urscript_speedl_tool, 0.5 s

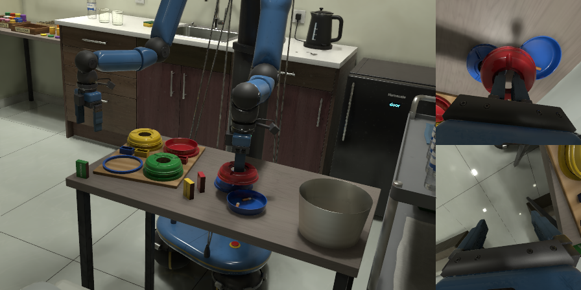R -419 586 1527, 0 100 0, 76 0 -65, 94. L 101 573 1195, 0 100 0, -11 0 -99, 17. Base. Camera 653, 3 38 92, 100 -7 0

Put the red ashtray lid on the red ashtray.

speedl(in_tool([0.000, 0.000, 0.000, 0.00, 0.00, 0.00]), a=5) # right
rq_move(0) # right
speedl(in_tool([-0.122, -0.190, -0.004, 0.00, 0.00, 0.00]), a=5) # left
rq_move(197) # left
set_base([0.000, 0.000, 0.000])
